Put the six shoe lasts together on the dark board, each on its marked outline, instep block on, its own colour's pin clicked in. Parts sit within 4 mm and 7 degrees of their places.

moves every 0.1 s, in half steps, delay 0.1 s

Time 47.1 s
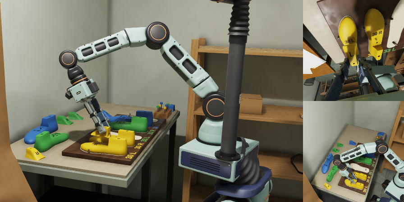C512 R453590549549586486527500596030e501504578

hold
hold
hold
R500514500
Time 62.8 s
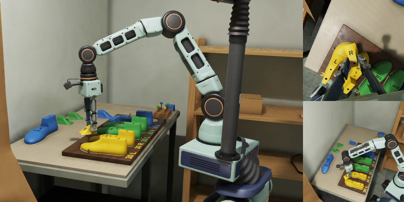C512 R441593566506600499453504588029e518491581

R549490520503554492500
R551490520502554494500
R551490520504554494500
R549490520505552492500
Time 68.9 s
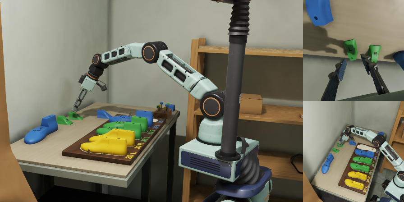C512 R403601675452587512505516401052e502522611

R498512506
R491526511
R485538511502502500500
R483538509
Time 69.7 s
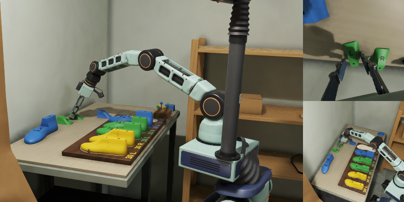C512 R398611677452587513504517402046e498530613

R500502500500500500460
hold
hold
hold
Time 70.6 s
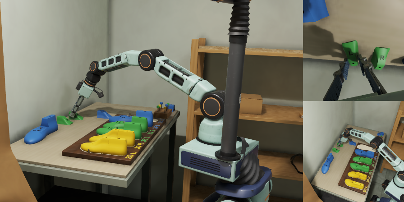C512 R398610677452587513504517402031e498530613

R500478500
R500486500
hold
hold
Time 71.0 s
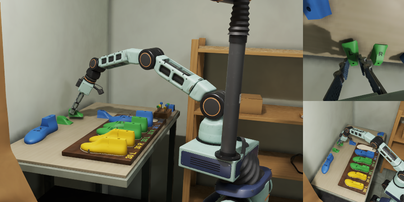C512 R398606677452587513504517402031e498529612

hold
R511498487504488494500
R524494472509474487500
R534488459512464481500
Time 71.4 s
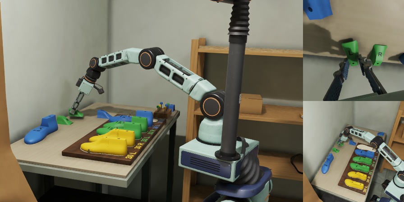C512 R399605676453587513508518402031e499528612

R540488453514456477500
R544490449512452477500
R544488447510452477500
R544488447510452477500
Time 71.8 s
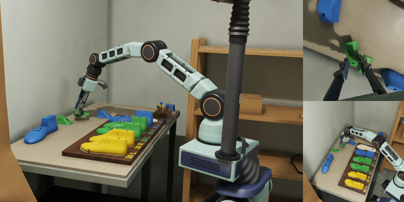C512 R407603666463593508541524412031e501520608

R544488449508450479500e515472489
R542488449506450478500e517476493
R544488451504450480500e513480489
R544488449502448480500e511480487
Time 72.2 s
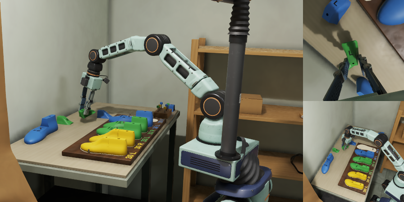C512 R417600655476597503574520435031e504513604

R544488449501448482500e511480489
R542488449499450482500
R544488449497450482500
R542488449495448484500
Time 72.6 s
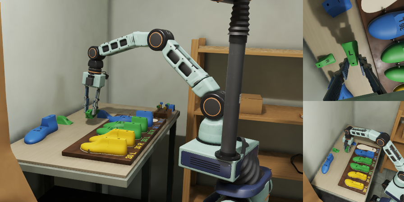C512 R426598644490599497595509469031e507508601

R542488449493448483500
R542488449491448485500
R540486449489450485500
R544488449489450485500
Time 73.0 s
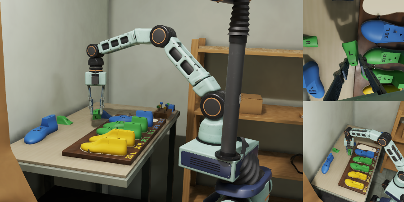C512 R436595632503600492600498509031e510504599

R542488449487450487500
R544486449485450489500
R544488449483448489500
R542488449481450488500
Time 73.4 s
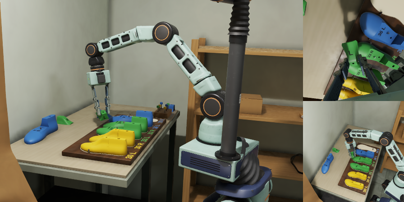C512 R445592621517598486588491547031e512501597

R542488449479450488500
R542488449479452490500
R542488449477452492500
R542486449475454492500
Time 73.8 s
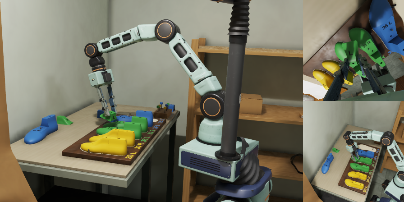C512 R455589609530593481563495577031e514499596

R540488451475456492500
R531490462480466494500
R522494474486476495500
R511496489492488497500
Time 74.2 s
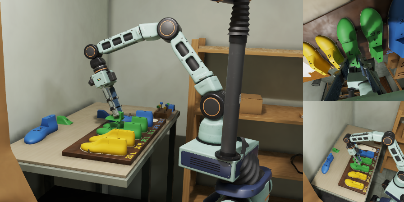C512 R463587599541588477535508593031e516498595

hold
R500500500
hold
R500502500
R500514498
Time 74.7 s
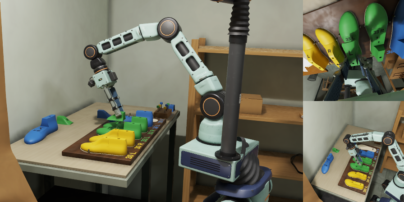C512 R465586597543587476530511595031e516498596

R502528498
R502534498
R504534498
R502528498
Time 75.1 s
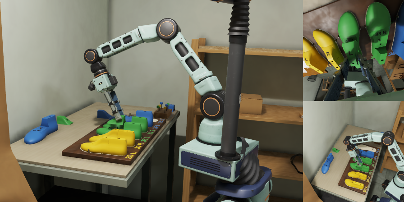C512 R465592597544587476531511595031e515499596

R500520500
R500518500e499506510
R500516500
R500510500
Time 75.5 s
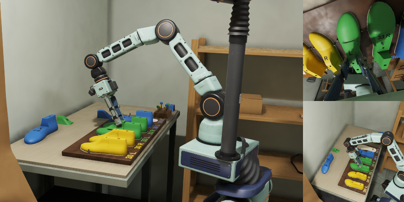C512 R465597597543587476531511595031e514500597

hold
hold
R500500500500500500517
hold
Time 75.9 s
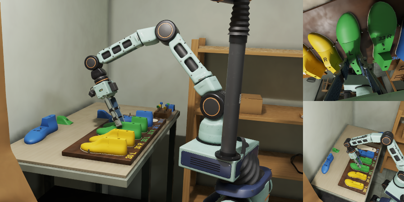C512 R465598597543587476530511595031e514501598

hold
R500498502
R496494502
R494488503
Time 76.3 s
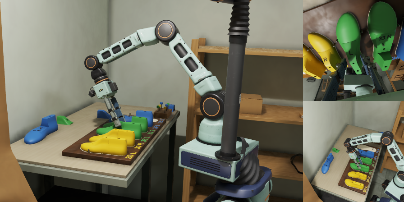C512 R465598597543587476530511595048e514501598

R490478505
R479466510502500502509
R444466519507500515500
R411472529512500527517
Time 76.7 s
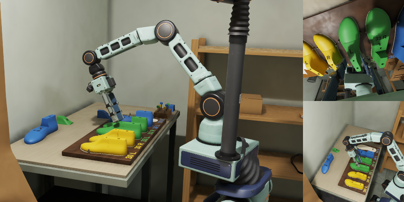C512 R461592599541588477530511595053e513501598

R393486533513500533500
R385498535513500535512
R381506536515500535500
R379506536515500537513
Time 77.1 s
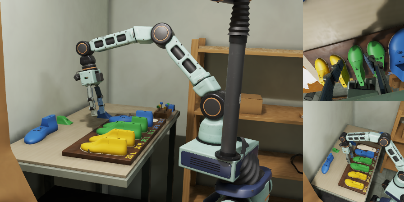C512 R437589607519597486528508596076e509504597

R379506534515500537500
R379506534515500537513
R377506534517500538500
R381506534517500538510
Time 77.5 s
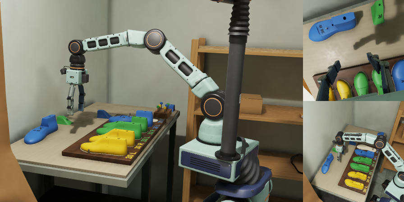C512 R411591614493600498526504596095e502510596

R395504529513500535500
R409504527511500531503
R436504519508500521500
R459502513507500513500
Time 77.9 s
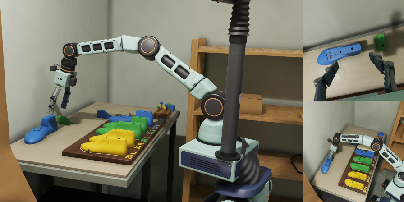C512 R390591621471596507526501597103e496517596

R479500506503500508500
hold
R500500500
hold
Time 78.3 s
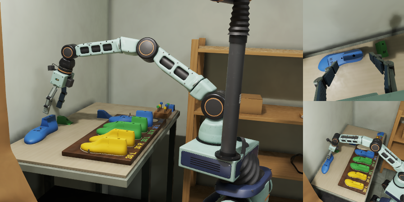C512 R386591622467594509526500597103e495519595

R500504500
R494516501
R488530503
R484542505
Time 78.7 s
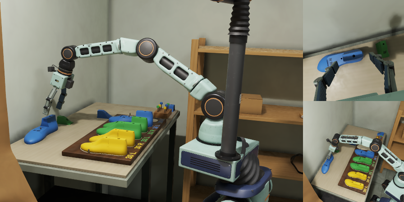C512 R385594622467594509526500597103e494519596

R484546503
R486538503
R492526501500500500460
R496512502500500500460
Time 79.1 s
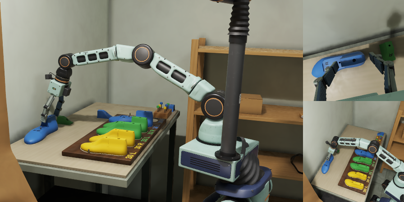C512 R382603623467594509526500597103e491526596

R498504502500500500460
R500502502500500500460
R500502500500500500460
R500502500500500500490
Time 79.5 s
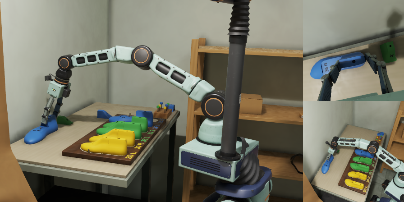C512 R382603623467594509526500597081e490527596

R500502500500500500490
R500502500500502500490
R500498500
R502480500500502500500
R508458503500508498500
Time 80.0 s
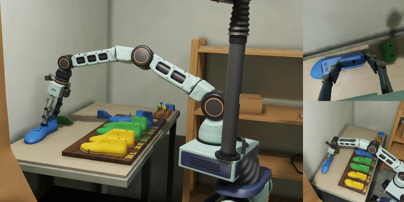C512 R382603623467594509527500596080e490527596

R539432513496522498500
R578426527492536497500e555420511
R607440537492542495500
R617466540493544493500
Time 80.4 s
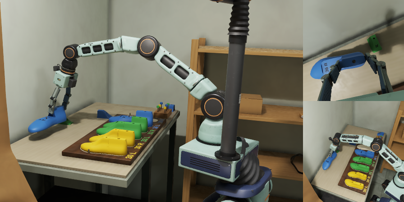C512 R394591627472595513545501589080e496517595

R623484542495546494500
R625486544495546494500
R623486542494544496500
R625488544496544496500
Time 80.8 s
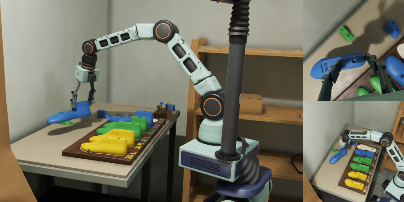C512 R421587636481597518573501568080e512500594

R623488542498544496500
R623488542500546496500
R621486542502546498500
R623488544502544498500
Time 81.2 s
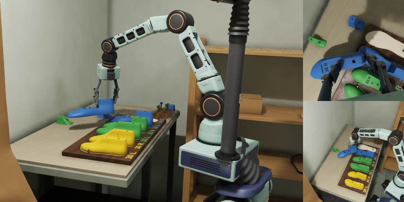C512 R448585646491597524592499539080e526490589

R621488544502544498500
R623488544504544500500
R621488542506544502500
R621490542508544503500
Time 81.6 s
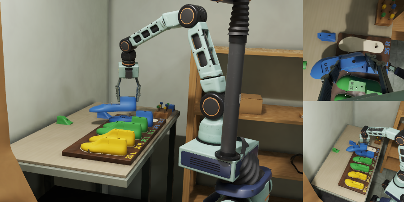C512 R475583655500596528600498506080e537484584

R607500539508540501500
R590510533506534500500
R558520521504524502500
R527522508504514502500
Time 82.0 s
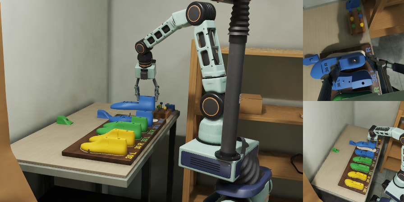C512 R497585663509594532597499477080e544481581

R508512503
hold
hold
hold
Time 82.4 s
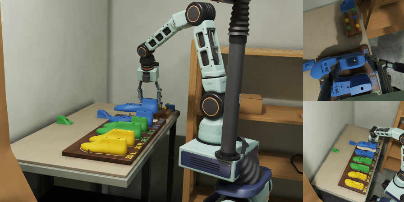C512 R500587664510594532596499473080e544481582

R500508498502500504500
R502518498502502504500
R502522498
R498522500
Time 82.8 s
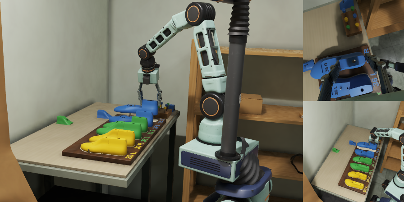C512 R500590663509594533596500472080e544481582

R500526500
R498530500
R500526500
R498520500
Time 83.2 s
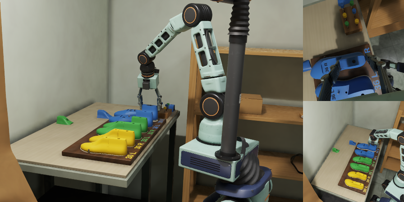C512 R500597663510594533596500472080e541482584

hold
R498504498
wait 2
R500504500500500502516
R500500500
